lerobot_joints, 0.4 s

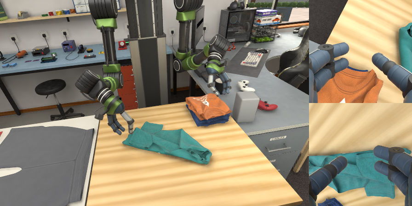R joints 10 10 111 49 -87 130, 574 -187 155, 19 24 -95, -58 -76 -30, 35, tips 0 -26 145, 12 25 146, -12 26 147. L joints 20 -12 141 45 -91 93, 470 265 203, 59 12 -80, 31 -95 9, 30, tips 0 24 146, 12 -23 146, -12 -23 147. Torso joints 621. Base. Camera 1134 -121 632, -83 9 -55, 15 99 -7
{"right_j1.pos": 10.1, "right_j2.pos": 10.2, "right_j3.pos": 111.2, "right_j4.pos": 48.6, "right_j5.pos": -86.8, "right_j6.pos": 130.5, "right_grip.pos": 28, "right_thumb_x.pos": 0.0, "right_thumb_y.pos": -26.4, "right_thumb_z.pos": 145.4, "right_index_x.pos": 11.5, "right_index_y.pos": 25.2, "right_index_z.pos": 146.3, "right_middle_x.pos": -11.5, "right_middle_y.pos": 25.8, "right_middle_z.pos": 146.6, "left_j1.pos": 20.1, "left_j2.pos": -11.9, "left_j3.pos": 141.1, "left_j4.pos": 45.3, "left_j5.pos": -90.6, "left_j6.pos": 92.7, "left_grip.pos": 24, "left_thumb_x.pos": 0.0, "left_thumb_y.pos": 24.2, "left_thumb_z.pos": 145.6, "left_index_x.pos": 11.5, "left_index_y.pos": -23.5, "left_index_z.pos": 146.2, "left_middle_x.pos": -11.5, "left_middle_y.pos": -23.0, "left_middle_z.pos": 146.5, "t1.pos": 621.1, "forward.pos": 0.0, "left.pos": 0.0, "turn_left.pos": 0.0}

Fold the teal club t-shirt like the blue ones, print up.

{"right_j1.pos": 13.6, "right_j2.pos": 5.9, "right_j3.pos": 112.1, "right_j4.pos": 55.7, "right_j5.pos": -86.6, "right_j6.pos": 124.1, "right_grip.pos": 28, "right_thumb_x.pos": 0.0, "right_thumb_y.pos": -26.4, "right_thumb_z.pos": 145.4, "right_index_x.pos": 11.5, "right_index_y.pos": 25.3, "right_index_z.pos": 146.2, "right_middle_x.pos": -11.5, "right_middle_y.pos": 25.9, "right_middle_z.pos": 146.5, "left_j1.pos": 3.1, "left_j2.pos": -10.6, "left_j3.pos": 142.4, "left_j4.pos": 33.8, "left_j5.pos": -91.0, "left_j6.pos": 111.6, "left_grip.pos": 24, "left_thumb_x.pos": 0.0, "left_thumb_y.pos": 24.5, "left_thumb_z.pos": 145.7, "left_index_x.pos": 11.5, "left_index_y.pos": -22.9, "left_index_z.pos": 146.3, "left_middle_x.pos": -11.5, "left_middle_y.pos": -22.9, "left_middle_z.pos": 146.0, "t1.pos": 621.0, "forward.pos": 0.0, "left.pos": -0.1, "turn_left.pos": 0.0}
